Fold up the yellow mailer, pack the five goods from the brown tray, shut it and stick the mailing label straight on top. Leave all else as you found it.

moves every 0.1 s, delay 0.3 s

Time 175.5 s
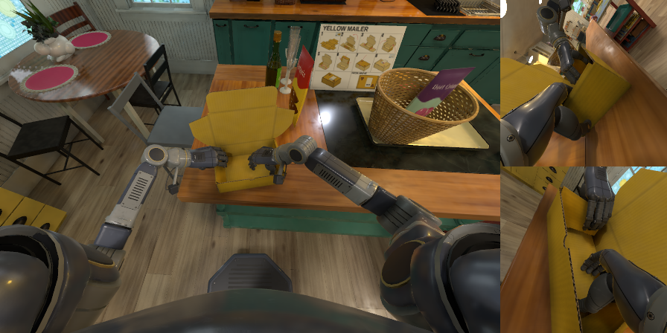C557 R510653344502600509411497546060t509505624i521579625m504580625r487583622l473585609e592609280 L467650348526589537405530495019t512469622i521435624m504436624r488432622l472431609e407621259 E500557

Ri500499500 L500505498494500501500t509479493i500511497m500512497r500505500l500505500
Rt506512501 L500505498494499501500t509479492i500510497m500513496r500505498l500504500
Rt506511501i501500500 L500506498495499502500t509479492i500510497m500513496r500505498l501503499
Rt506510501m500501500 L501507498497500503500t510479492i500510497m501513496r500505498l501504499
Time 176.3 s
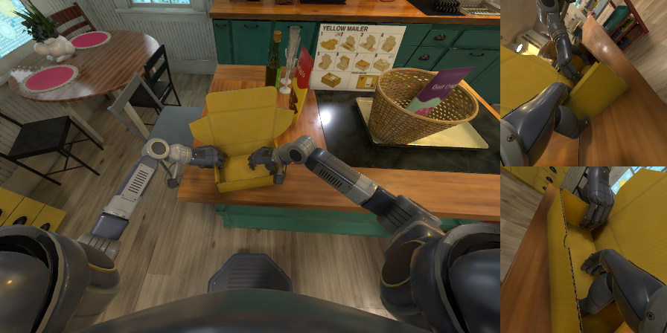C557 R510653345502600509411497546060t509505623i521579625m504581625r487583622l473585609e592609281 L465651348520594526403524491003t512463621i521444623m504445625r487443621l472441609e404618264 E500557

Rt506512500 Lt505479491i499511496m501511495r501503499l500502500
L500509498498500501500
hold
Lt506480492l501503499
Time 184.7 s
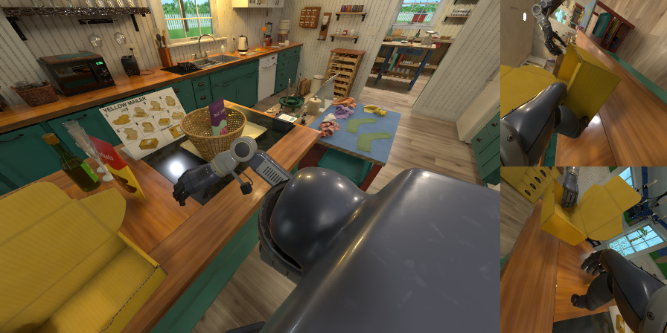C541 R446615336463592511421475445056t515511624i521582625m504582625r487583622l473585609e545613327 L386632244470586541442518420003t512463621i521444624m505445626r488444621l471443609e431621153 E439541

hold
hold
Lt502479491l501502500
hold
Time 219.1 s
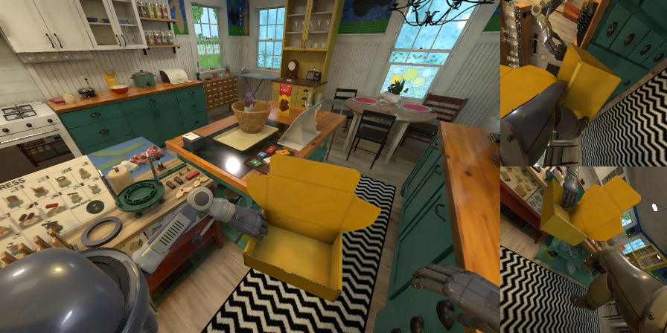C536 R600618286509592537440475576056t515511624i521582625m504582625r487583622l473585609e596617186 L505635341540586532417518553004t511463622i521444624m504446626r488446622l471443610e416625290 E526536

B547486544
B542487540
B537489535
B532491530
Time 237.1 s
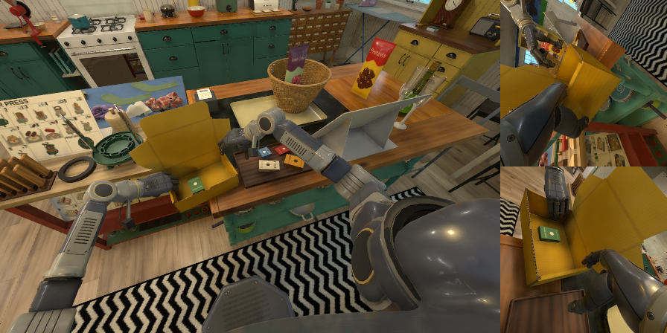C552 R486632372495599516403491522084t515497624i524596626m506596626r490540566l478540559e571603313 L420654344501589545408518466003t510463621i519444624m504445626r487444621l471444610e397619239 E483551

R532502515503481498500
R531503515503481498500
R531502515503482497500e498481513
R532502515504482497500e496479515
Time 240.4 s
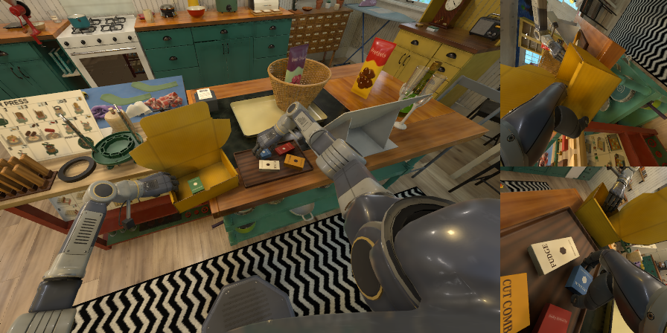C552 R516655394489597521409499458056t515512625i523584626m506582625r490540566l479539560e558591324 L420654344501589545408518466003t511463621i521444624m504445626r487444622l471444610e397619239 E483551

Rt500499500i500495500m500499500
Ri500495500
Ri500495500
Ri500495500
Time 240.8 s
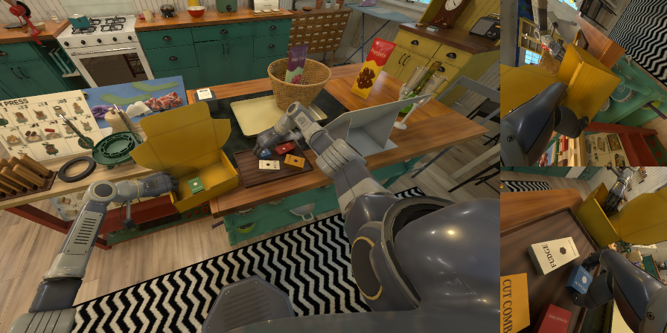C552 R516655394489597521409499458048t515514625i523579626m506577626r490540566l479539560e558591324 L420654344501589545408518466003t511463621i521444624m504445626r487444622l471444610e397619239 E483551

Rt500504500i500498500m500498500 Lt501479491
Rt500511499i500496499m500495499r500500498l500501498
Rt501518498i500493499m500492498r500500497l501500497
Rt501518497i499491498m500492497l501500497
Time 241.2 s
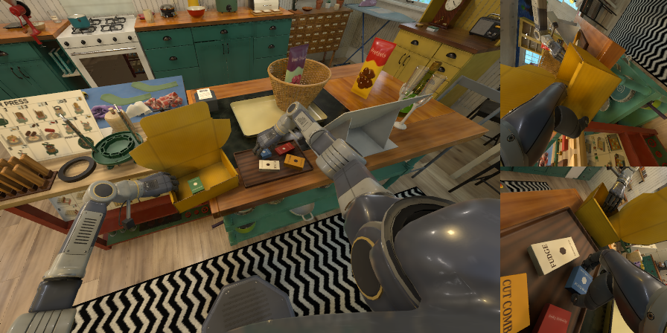C552 R516655394489597521409499458049t515512625i523575626m506577626r490540566l479539560e558591324 L420654344501589545408518466003t511463621i521444624m504445626r487444622l471444610e397619239 E483551

Rt501519497i499489498m500490497r500500497l501500497
R501492497r500500497
R503475493l500500498
R505463490m499491498r500500497l500500498e527496495
R506461489e525491496
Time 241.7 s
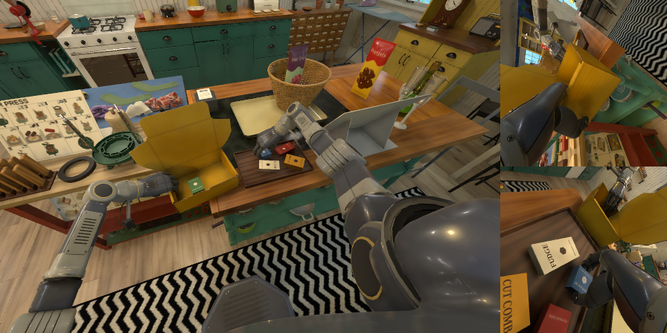C552 R516655394489597521409499458045t515515624i523575625m507575625r491540563l479539556e558591324 L420654344501589545408518466003t511463621i521444624m504445626r487444622l471444610e397619239 E483551

R501465489500502500500r500500497l500501498
R494471488500505500500
R486480487500509500500
R478490484500514500500r499501499l500501498
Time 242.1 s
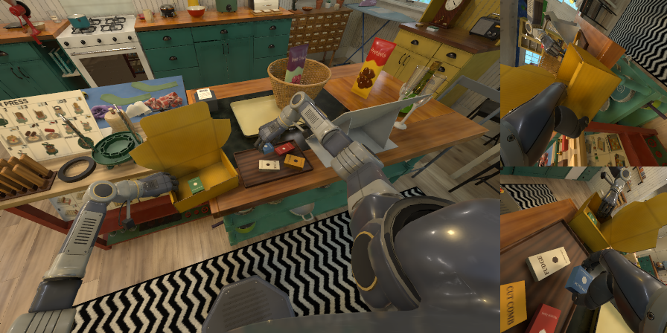C552 R518639390490597522409500458045t515515625i524575625m506575625r491540559l479539554e570590321 L420654344501589545408518466003t511463621i521444624m504445626r487444622l471444610e397619239 E483551

R471497482500517500500
R468499482500518501500
R468499482500519501500r500501499l500501499e501508495
R467499482499519500500e499504498
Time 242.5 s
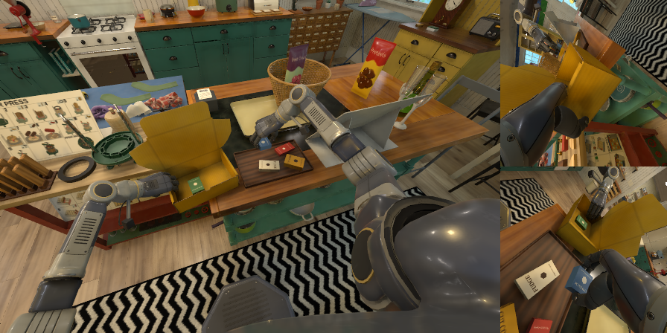C552 R512631385493597523404500471045t515515625i523575625m506575625r491540558l479540552e575593318 L420654344501589545408518466003t511463621i521444624m504445626r487444622l471444610e397619239 E483551

R467500482499519500500e495503501
R467500482500519501500r500502499e492503502
R467499482501518501500
R468499482500518501500
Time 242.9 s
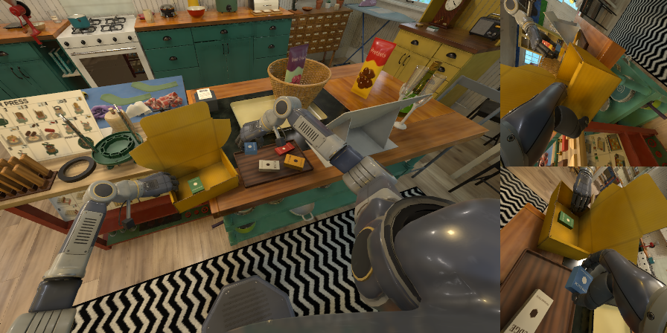C552 R496631377501597524400500503045t515515625i523575625m506575625r490541557l478542551e575598315 L420654344501589545408518466003t511463621i521444624m504445626r487444622l471444610e397619239 E483551

R468500482500519500500
R467500482500519500500
R467500482500519500500
R468500482500519500500e467496511
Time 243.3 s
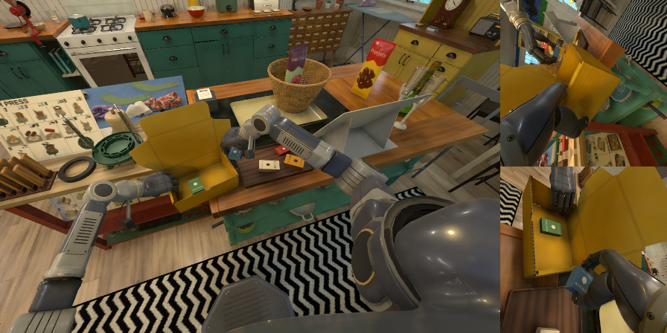C552 R483630371506597523404500527045t515515625i523575625m506575625r490543556l478542550e570600316 L420654344501589545408518466003t511463621i521444624m504445626r487444622l471444610e397619239 E483551

R468500482500519500500e464494510
R468499483500519500500e460494508
R468499483500519501500e457494505
R468500483500519501500e455492503
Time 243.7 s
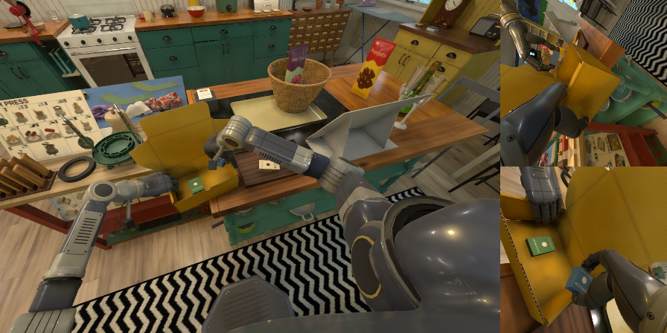C552 R467630362514597520418500557045t515515625i523575625m506575625r490543556l478542550e553599321 L420654344501589545408518466003t511463621i521444624m504445626r487444622l471444610e397619239 E483551

R470502484500518500500
R473504485500517500500
R480512488500513500500
R489524492500507500500
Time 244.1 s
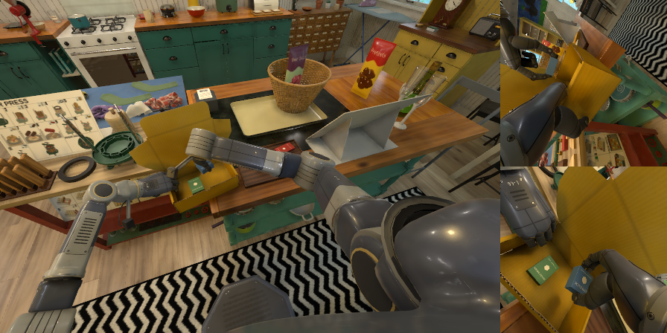C552 R454630356518597515435500576045t515515625i523575625m506575625r490543556l478542550e539598322 L420654344501589545408518466003t511463621i521444624m504445626r487444622l471444610e397619239 E483551

R496532496
R500535499
R502532500501500500500e501508495
R502524499e501504497
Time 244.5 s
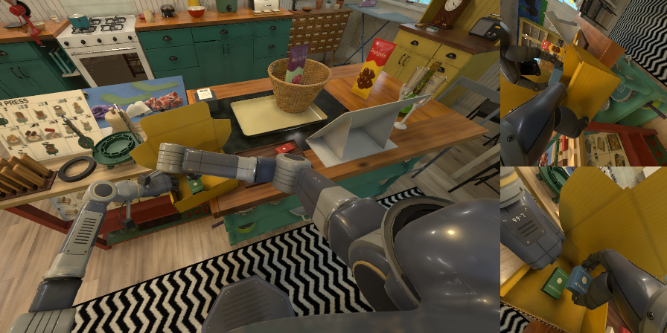C552 R445636351521597511451501587045t515515625i523575625m506575625r490543556l478542550e526598320 L421654344501589545408518466003t511463621i521444624m504445626r487444622l471444610e398619239 E483551

R501514499 Lt502479491m501509495r500502499l502503499
hold
hold
L501500499500499500500m500508496l501503499
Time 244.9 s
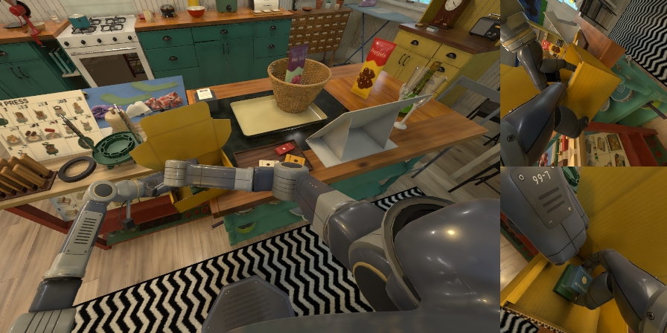C552 R444649351521597512451500587045t515515625i523575625m506575625r490543556l478542550e526602317 L421654344501589545408518466003t511463621i521444624m504445626r487444622l471444610e397619239 E483551

hold
hold
hold
hold
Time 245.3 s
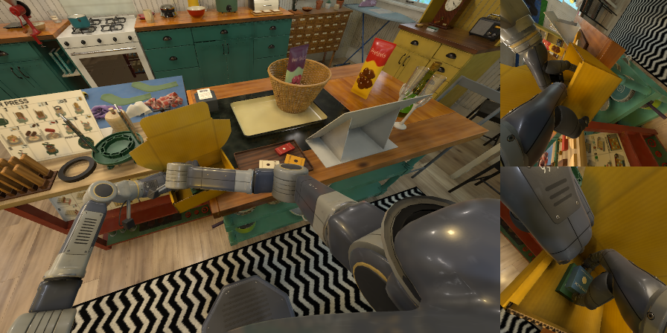C552 R444651351521597512451500587045t515515625i523575625m506575625r490543556l478542550e526603316 L420654344500589545408518465003t511463621i521444624m505445626r487444622l472444610e397619239 E483551

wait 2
Rt501510499i500495499m500496499
Rt501500500i500499500m500499500
Rt500498500i500502500m500501500
Rt500498500i500503500m500503500
Rt499497500i500504500m500504500
Rt500493500i500509500m500509500r500499502l500499501
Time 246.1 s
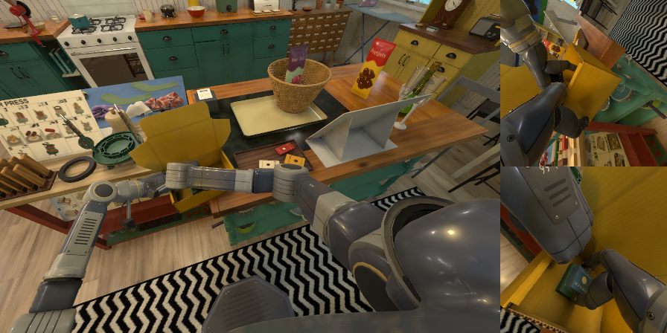C552 R444651351521597512451500587047t516513625i524575625m506575625r490543556l478542550e526603316 L420654344500589545408518465003t511463621i521444624m505445626r487444621l472444610e397619239 E483551

Rt500488500i500514500m500514500r500497503l501498505
Rt500491500r500498506l500498504
Rr500499504l501498504
Rl500499504
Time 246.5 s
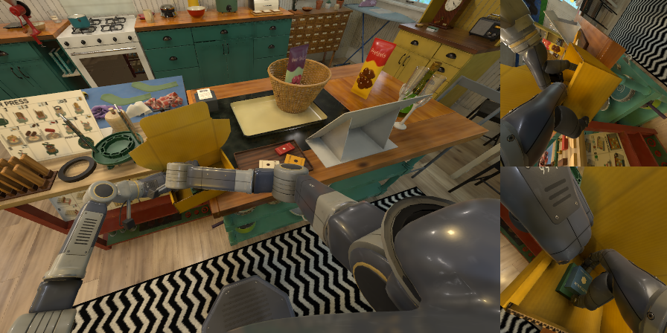C552 R444651351521597512451500587055t515510625i524580625m506580625r490543556l478542551e526603316 L420654344500589545408518465003t511463621i521444624m505445626r487444621l472444610e397619239 E483551

Ri500501500m500501500r500500502
Rr500500502l500501503
R502489499r500500502l501500502
R502469500r500500502
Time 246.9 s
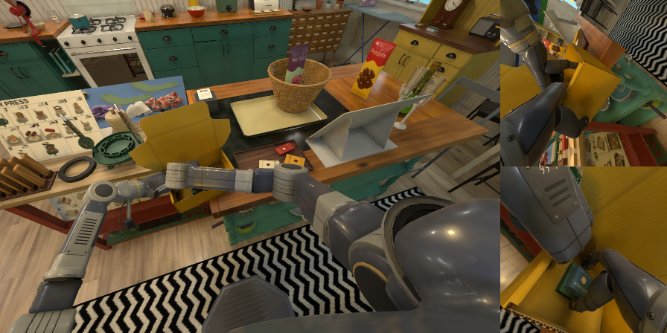C552 R444651351521597512451500587076t515501625i524592625m506592625r490541561l479539557e526603316 L420654344500589545408518465003t511463621i521444624m505445626r487444621l472444610e397619239 E483551

R504458500r500500502
R507459501500501501500r500500502e501483511
R518469504500504501500e510488510
R535484508500508502500e524500507
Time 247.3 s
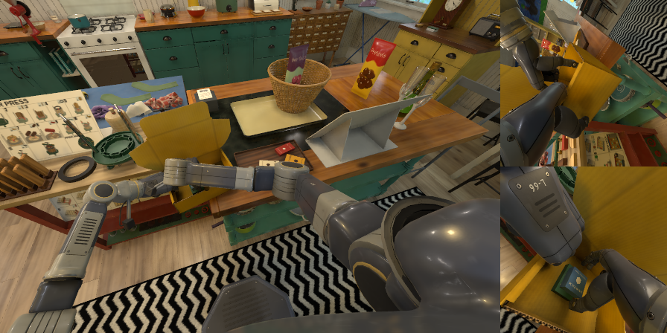C552 R444641351521597512451500587076t515501625i524592625m506592625r490541564l479539559e526600319 L420654344500589545408518465003t511463621i521444624m505445626r487444621l472444610e397619239 E483551

R547496512500511503500e535509502
R553501514500512503500e539512498
R554503513501512503500e540512495
R553503513501512503500e539512493
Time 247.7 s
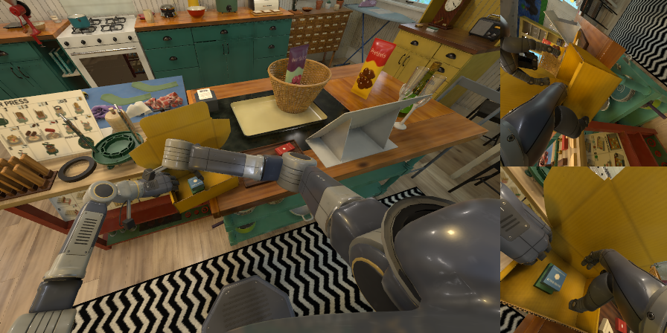C551 R453630353519598511457498590076t515501625i524592625m506592625r490541566l479539559e532598321 L421654344500589545408518465003t511463621i521444624m505445626r487444621l472444610e398619239 E483551

R553503513500512503500e537511490 Ll500503499
R554503514500512503500e536510487
R553502514501512503500e534509485
R553502513501513503500e532508484
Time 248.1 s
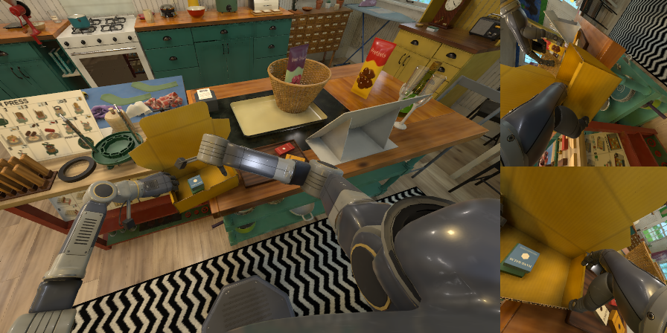C552 R479631360515598508477495597076t515501625i524592625m506592625r490541566l479539559e554605317 L420654344500589545408518465003t511463621i521444624m505445626r487444621l472444610e397619239 E483551

R553503513500513503500e530507482
R553503514500512503500e527506481
R553502513501512503500e525506481
R553502513501512503500e523505481
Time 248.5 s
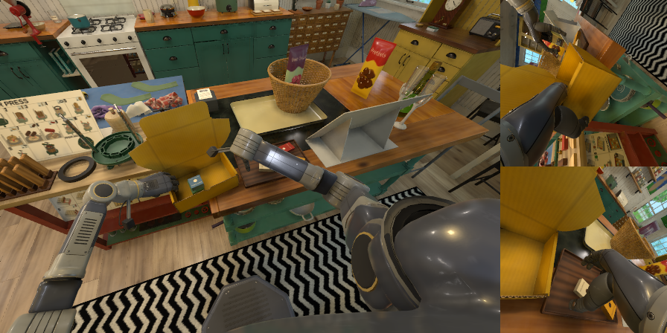C552 R502632366511599507496494600076t515501625i524592625m506592625r490541566l479539559e569610308 L420654344500590545408518465003t511463621i521444624m505445626r487445621l471444610e397619239 E483551

R553503513501512503500e520503482
R553502513501512504500e518502483
R553502513501512504500e515501485
R553503513501512503500e513499488
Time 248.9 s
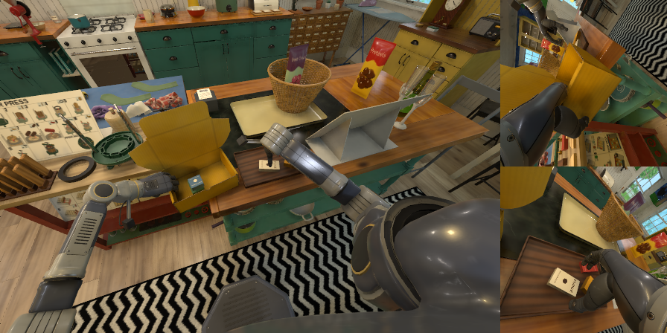C552 R526632372507600506515493599076t515501625i524592625m506592625r490541566l479539559e579613298 L420654344500590545408518465003t511463621i521444624m505445626r487445621l471444610e397619239 E483551

R540502510500509502500
R519501504500504501500
hold
hold
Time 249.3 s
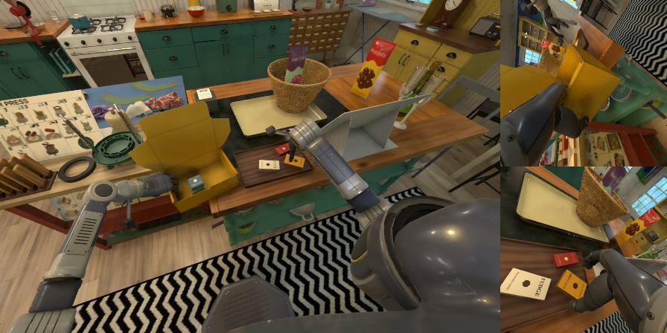C552 R549633378502600506533494594076t515501625i524592625m506592625r490541566l479539559e585614291 L420654344500590545408517465003t511463621i521444624m505445626r487445621l471444610e397619239 E483551

hold
hold
hold
R499501499
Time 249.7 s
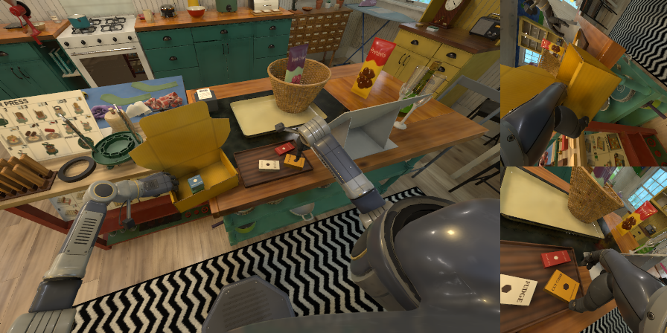C552 R551633378502600506535494594076t515501625i524592625m506592625r490541566l479539559e585614291 L420654344500590545408517465003t511463621i521444624m505445626r487445621l471444610e397619239 E483551

hold
hold
hold
R499514499
R498528501
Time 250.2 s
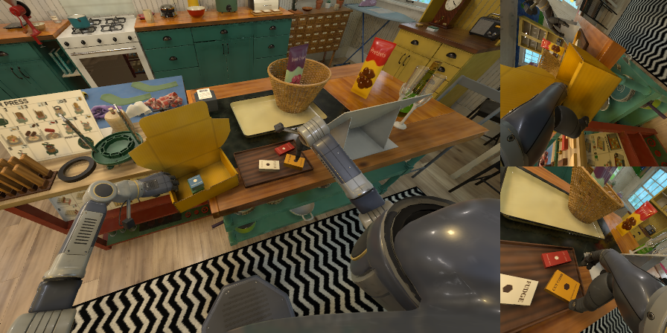C552 R551633378502600506535494594076t515501625i524592625m506592625r490541566l479539559e585614291 L420654344500590545408517465003t511463621i521444624m505445626r487445621l471444610e397619239 E483551

R498532501
R498530501e495506494
R499525501e497503496 Lm500507497r500501500l502502499
R500520500e497503497
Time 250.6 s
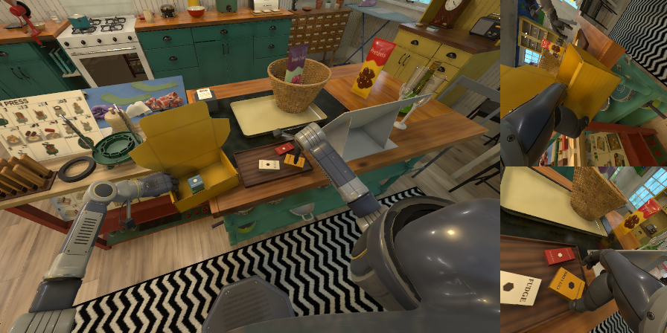C552 R550643379502600506535494594076t515501625i524592625m506592625r490541566l479539559e582618288 L420654344500590545408517465003t511463621i521444624m505445626r487445621l471444610e397619239 E483551

R500517500e497503498
R500515500e498502499
R501509499
R501503499
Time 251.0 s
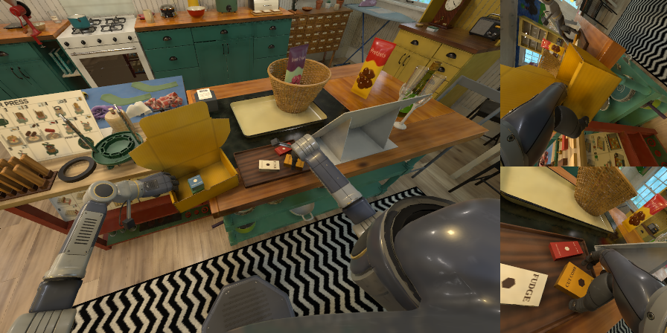C552 R550653380502600506535494594076t515501625i524592625m506592625r490541566l479539559e581620286 L420654344500590545408518465004t511463621i521444624m505445626r487444622l472444610e397619239 E483551

hold
Lt501479491m500508496r500502499l500503499
R500500499500501500500t500503500i500496500m500496500
Rt500504500i500495500m500495500
Rm500495500
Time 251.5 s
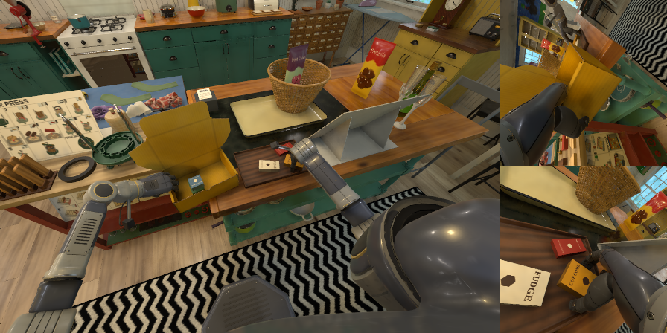C552 R550655380502600506535494594076t515501625i524592625m506592625r490541566l479539559e581620285 L420654344500590545408518465004t511463621i521444624m505445626r487444622l472444610e397619239 E483551

Rt500503500i500495500m500495500
Rt500503500i500495500m500495500
Rt500503500i500495500m500495500
Rt500504500i500495500m500495500
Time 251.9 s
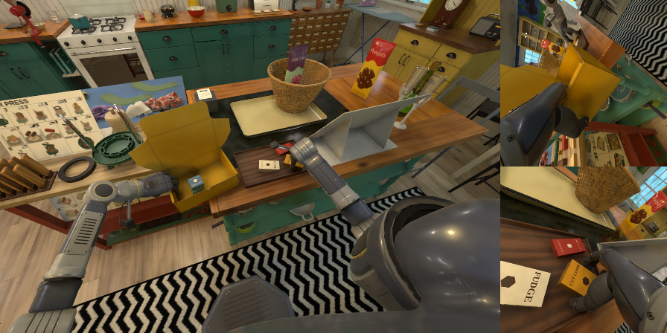C552 R550655380502600506536494593068t515504625i524588625m506587625r490541566l479539559e580620285 L420654344500590544408518465003t511463621i521444624m505445626r487445622l471444610e397619239 E483551

Ri500495500m500495500
Rt500504500i500495500m500495500
Rt500504500i500495500m500498500
Ri500499500
Rt500511500i500496500m500496499r500500498l500501498
